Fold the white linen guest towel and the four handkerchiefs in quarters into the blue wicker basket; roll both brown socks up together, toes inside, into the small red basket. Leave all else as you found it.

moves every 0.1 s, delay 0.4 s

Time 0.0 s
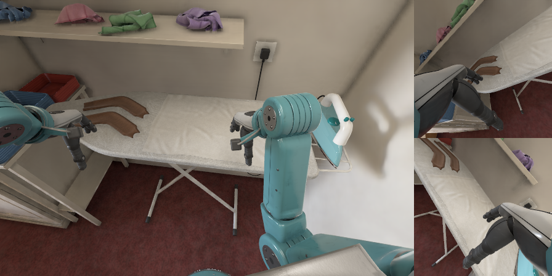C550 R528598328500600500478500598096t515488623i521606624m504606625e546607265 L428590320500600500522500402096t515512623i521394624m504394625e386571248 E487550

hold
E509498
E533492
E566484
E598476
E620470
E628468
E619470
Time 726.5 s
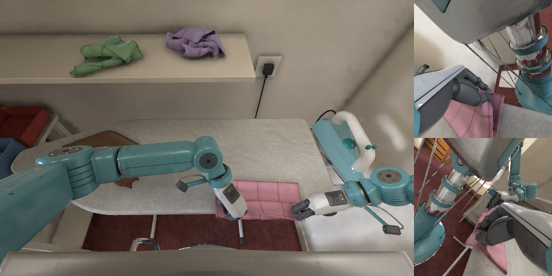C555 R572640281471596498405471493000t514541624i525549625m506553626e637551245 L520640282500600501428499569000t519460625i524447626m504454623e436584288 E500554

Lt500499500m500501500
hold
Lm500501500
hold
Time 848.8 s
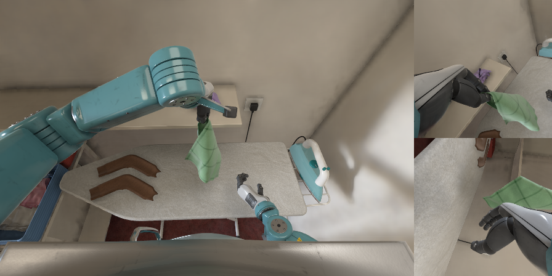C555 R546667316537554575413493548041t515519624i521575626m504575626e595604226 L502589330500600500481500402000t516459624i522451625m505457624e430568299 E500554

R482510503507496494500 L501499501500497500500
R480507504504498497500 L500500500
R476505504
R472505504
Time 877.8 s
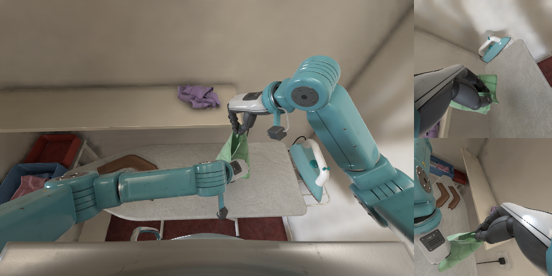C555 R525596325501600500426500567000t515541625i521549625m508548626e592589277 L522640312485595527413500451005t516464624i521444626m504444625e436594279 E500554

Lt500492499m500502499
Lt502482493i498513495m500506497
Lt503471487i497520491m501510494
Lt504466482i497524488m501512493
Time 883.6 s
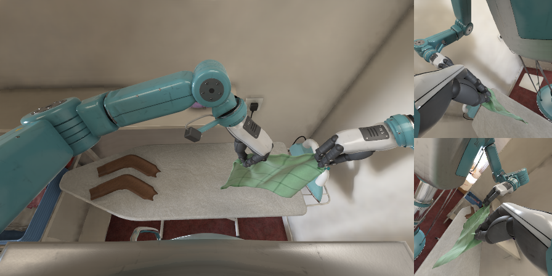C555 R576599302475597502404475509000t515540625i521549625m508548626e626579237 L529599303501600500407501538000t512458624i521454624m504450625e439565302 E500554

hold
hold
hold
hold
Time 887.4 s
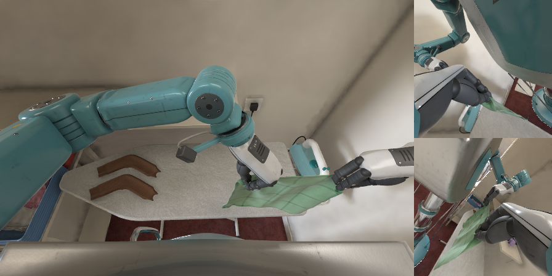C555 R577593285475597503404475509000t515540625i521549625m508548626e625579222 L527594286500600500412500547000t512458624i521454624m504450626e439563303 E500554

hold
R500503500 L500503500
R500508500e498510501 L500508500e501511499
R500513500e498517502 L500513500e502518499
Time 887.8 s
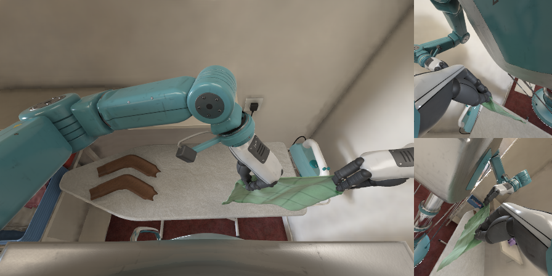C555 R577593285475597502404475509000t515540625i521549625m508548626e625579221 L528593286500600500412500547000t512458624i521454624m504450626e439563302 E500554

R500517501e499521502 L500517500e502521500
R500521501e499522500 L500521500e501523499
R500526500e498523499 L500525500e500526498
R500525500e498523499 L500524500e500525499
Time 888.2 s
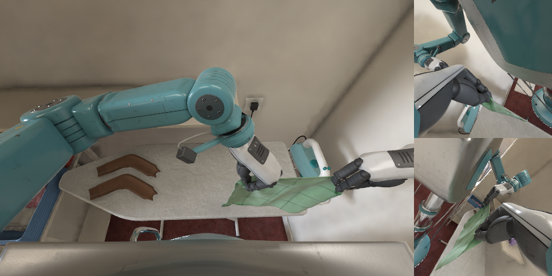C555 R577594285475597502404475509000t515540625i521549625m508548626e624579221 L527594286500600500412500547000t512458624i521454624m504450626e439563302 E500554

R500522500e498523500 L500523500e501523500
R500521500e499522500 L500521500e501522500
R500521500e499521500 L500521500e501522500
R500519500e500520501 L500519500e501521501
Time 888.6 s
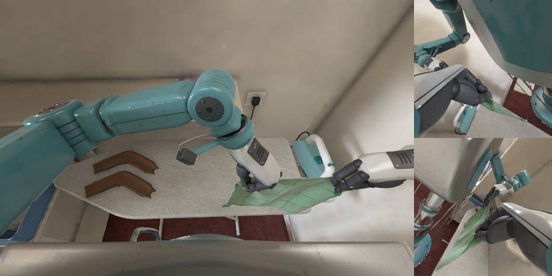C555 R577595285475597502404475509000t515540625i521549625m508548626e623580221 L527595285500600500412500547000t512458624i521454624m504450626e439565301 E500554

R500519500e500521501 L500520500e501521501
R500521500e499522500 L500521500e501522501
R500521500e499521500 L500520500e501522501
R500519500e500520501 L500519500e501521501
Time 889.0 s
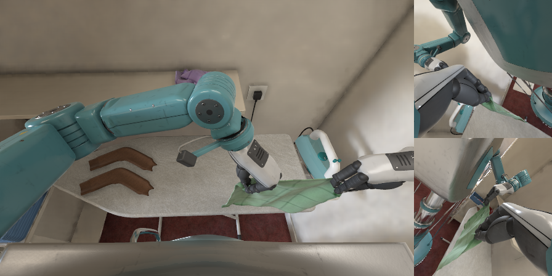C555 R577595284475597502404475509000t515540625i521549625m508548626e623580221 L527596285500600500412500547000t512458624i521454624m504450626e439566301 E500554

R500520500e500520501 L500520500e501522501
R500521500e499521500 L500521500e501523501
R500520500e499521500 L500520500e501522501
R500520500e499521501 L500520500e500521502
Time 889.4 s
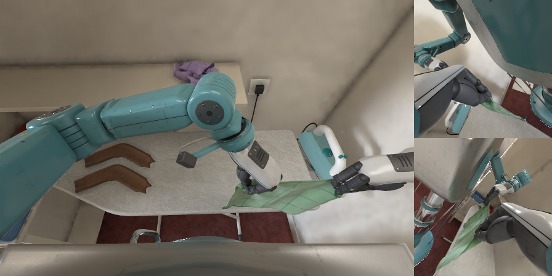C555 R577595284475597502404475509000t515540625i521549625m508548626e622581220 L528595284500600500412500547000t512458624i521454624m504450626e440566300 E500554

R500520500e500521501 L500520500e501521502
R500521500e499522501 L500521501e501523502
R500521500e499522501 L500521501e501523502
R500521500e499522500 L500521500e501523502
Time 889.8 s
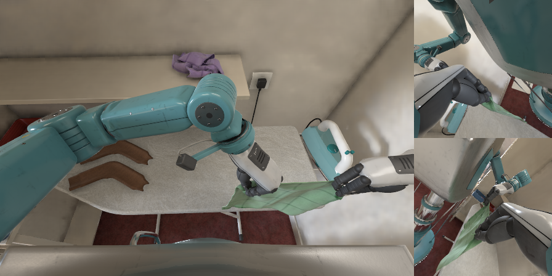C555 R577595283475597502404475509000t515540625i521549625m508548626e622581219 L528595283500600500412500547000t512458624i521454624m504450626e440567300 E500554

R500521500e499522500 L500521500e501523502
R500521500e499522501 L500521500e501523502
R500518500e500521501 L500518500e501521503
R500514500e501519502 L500513500e502518504
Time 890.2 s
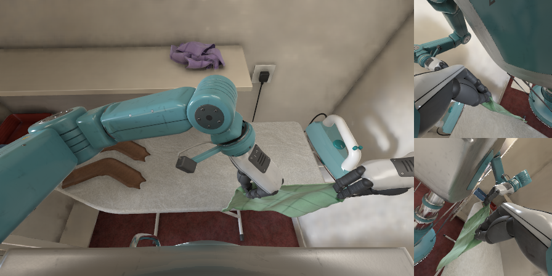C555 R577595281475597502404475509000t515541625i521549625m508548626e622581218 L528595282500600500412500547000t512458624i521454624m504450626e440567299 E500554

R500509500e501513502 L500508499e502512503
Re500506501 L500504499e501506501
hold
hold
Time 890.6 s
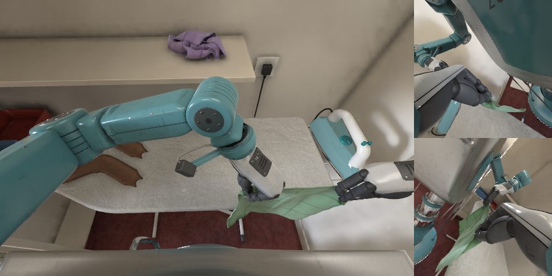C555 R577594280475597502404475509000t515541625i521549625m508548626e621581216 L528594280500600500412500547000t512458624i521454624m504450626e441568298 E500554

hold
hold
hold
hold
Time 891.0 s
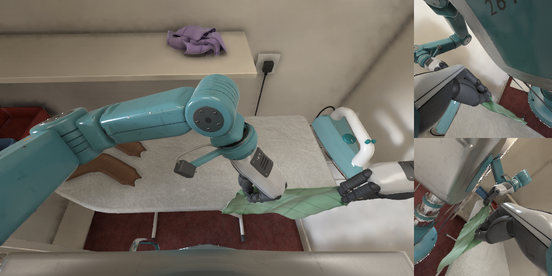C555 R577593279475597502404475509000t515541625i521549625m508548626e622582217 L528593279500600500412500547000t512458624i521454624m504450626e441569299 E500554

R500502503 L500502504
R500505507 L500505508501499500500
R500508512501499500500 L500508512
R500510516 L500510515501499500500
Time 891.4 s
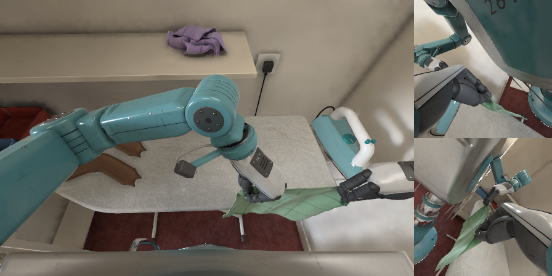C555 R577593279475597502404475509000t515541625i521549625m508548626e622582216 L528593279500600500412500547000t512458624i521454624m504450626e441569299 E500554

R500512519502499500500 L501512519501498500500
R500514521 L501514521502498500500
R500515522502499500500 L500515522502498500500
R500515521502498500500 L500515521502498500500
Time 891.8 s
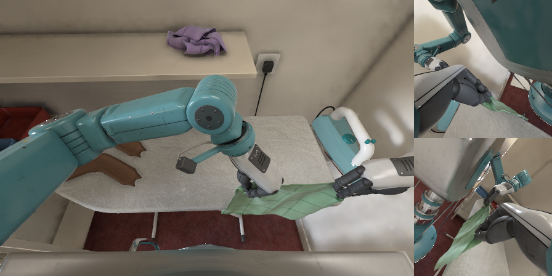C555 R577596283475597503404475508000t515541625i521549625m508548626e622582219 L528596283500600501411499546000t512458624i521454624m504450626e440569298 E500554

R500515521502499500500 L501515521502498500500
R500516521502499500500 L501516521502497499500
R500518520503499499500 L501518520503495499500
R500518519503500499500 L500519519503495500500
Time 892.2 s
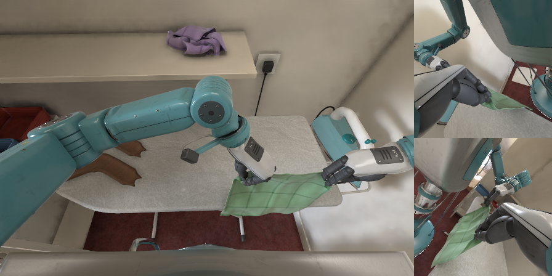C555 R577602292475597504403475506000t515541625i521549625m508548626e623583225 L528602293500600503410498544000t512458624i521454624m504450626e439570298 E500554

R500518519503500500500 L500518519503495500500
R500518520503500500500 L500518519503495499500
R500517520503499500500 L501517520503495499500
R500515521503499500500 L501515521503494499500
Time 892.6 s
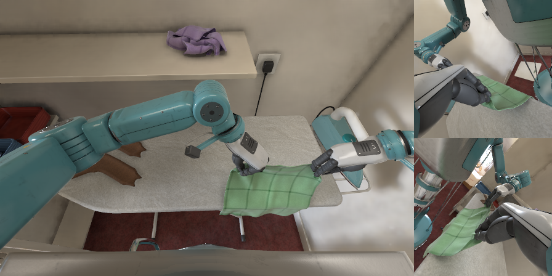C555 R577609301476597507403475504000t515541625i521549625m508548626e622584232 L528609302500600507408497538000t512458624i521454624m504450626e439572297 E500554

R500512522504500500500 L501512522503494499500
R499510522504500499500 L500510522503494499500
R499508521503500499500 L500508521503493499500
R500506519503500500500 L501506519503493499500
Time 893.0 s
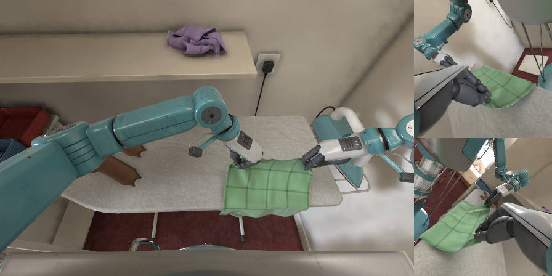C555 R577617310475596510403475502000t515541625i521549625m508548626e619587238 L528617310500599510405497531000t512458624i521454624m504450625e439574295 E500554

R500504515 L501504515502495499500
R500502511 L501502510501497499500
L500501506501498500500
R500500501501500500500
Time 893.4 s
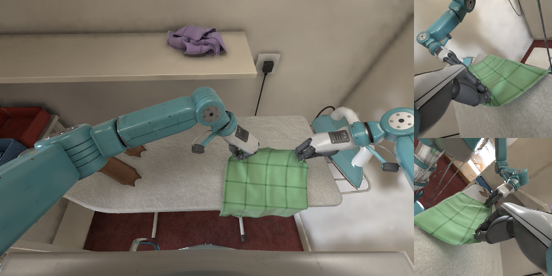C555 R576621319475596514403475500000t515540625i521549625m508548626e615589246 L529621320500599514402497522000t512458624i521454624m504450625e440575295 E500554

R500500500
hold
hold
hold
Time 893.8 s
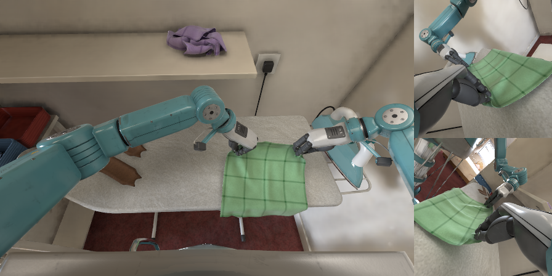C555 R576622323475596516403475500000t515540625i521549625m508548625e614589250 L529622324500599516402497518000t512458624i521454624m504450625e441576295 E500554

hold
R500500502
R501500504 L500500501
R501500507 L500501502
R501500509501499499500 L500501502
R501501510 L500500503
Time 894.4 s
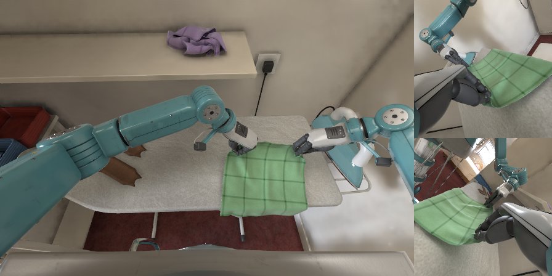C555 R576622323475595516403475500000t515540625i521549625m508548625e614589250 L529622324500599516402497518000t512458624i521454624m504450625e440576295 E500554

R501501511501499500500 L500500503
R501500511501499500500 L500500503
R501500510501499499500 L500501502
R501500507501499499500 L500501502
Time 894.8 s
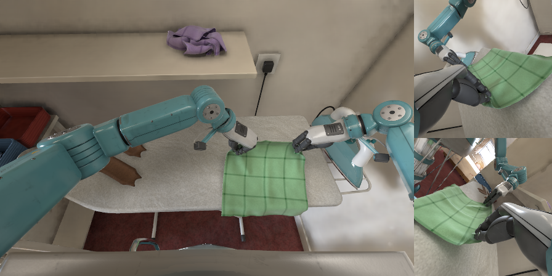C555 R577622327476596517403475499000t515540625i521549625m508548625e613589252 L529622325500599516402497518000t512458624i521454624m504450625e441575295 E500554

R501501505501499500500
hold
R500500501
hold
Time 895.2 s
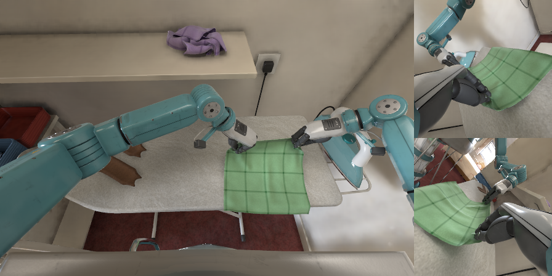C555 R577622331476595517403476497000t515540625i521549625m508548625e611588257 L529622326500599516402497518000t512458624i521454624m504450625e441575295 E500554

hold
hold
R500500496 L499499497500502500500
R500499492499500499500 L499499494499504500500
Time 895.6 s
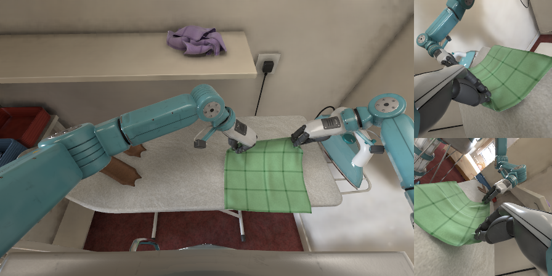C555 R577622332475595518403476497000t515540625i521549625m508548625e611588259 L529622326500599516402497518000t512458624i521454624m504450625e441575295 E500554

R500499487498501499500 L498499490498505500500
R500499484497501499500 L498499487498506501500
R499499480497501499500 L497499484497508501500
R499499478497501499500 L497499483497510501500
R499500477497501498500 L497500482497510501500
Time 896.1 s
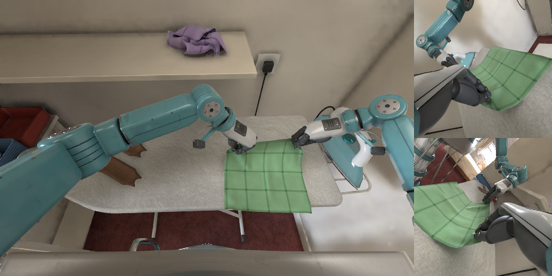C555 R577622330476596517403476497000t515540625i521549625m508548625e612588257 L529622325500599515402497521000t512458624i521454624m504450625e441575295 E500554

R499502477496501498500 L497502482497509500500
R499505478496501499500 L497506483497509500500
R499508479497501499500 L497509483497509501500
R500511479497502499500 L497511483497509501500
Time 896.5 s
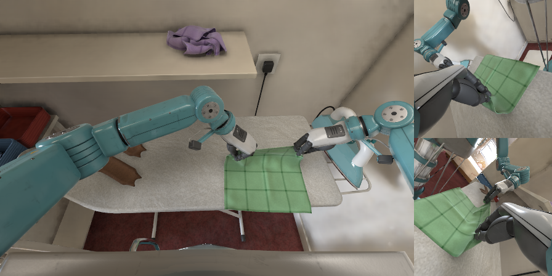C555 R577622322478597514402478500000t515540625i521549625m508548625e615588250 L527621318501599512405497532000t512458624i521454624m504450625e440575295 E500554

R500513479496502499500 L497512483497509501500
R499513480496501498500 L497513484497509501500
R499513481497501498500 L498514485497509501500
R500515482497501499500 L498515486497508501500
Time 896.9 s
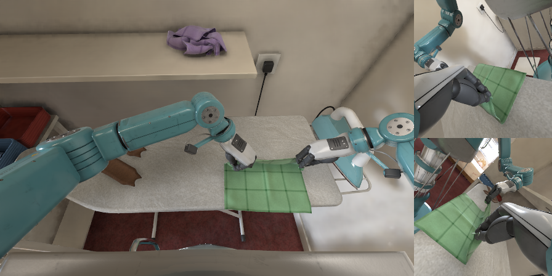C555 R577623313481598510402480502000t515541625i521549625m508548625e617588241 L526623311502600508410498544000t512458624i521454624m504450626e440577294 E500554

R500517484497501499500 L498516487498508500500
R499517486 L498516489498506500500
R499515489498501499500 L498514491498504501500
R500511493 L499511495499503501500
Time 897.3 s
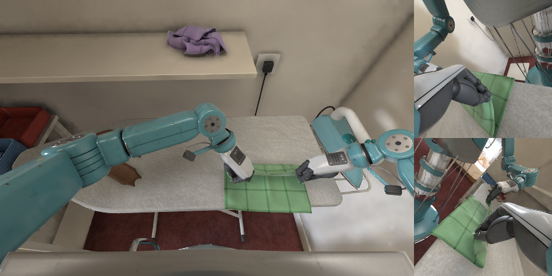C555 R577629303484599505402483506000t515541625i521549625m508548626e618588234 L525629303501600503418499557000t512458624i521454624m504450626e441580292 E500554

R501508496 L499508497
R501505498
hold
hold
